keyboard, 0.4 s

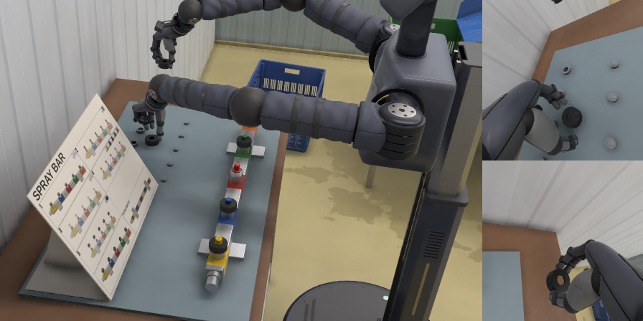R -191 910 1836, 0 100 0, -71 0 71, 35, tips 15 20 124, 24 70 125, 6 70 125, -10 43 56, -22 42 51. L -197 1005 1577, 1 100 0, 50 -1 -87, 53, tips 15 -13 124, 23 -81 126, 6 -81 125, -10 -40 66, -21 -39 60. Camera 1063, 3 57 82, 100 -5 0

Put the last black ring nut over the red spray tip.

R> x15 L> a7 f10 w10 q11
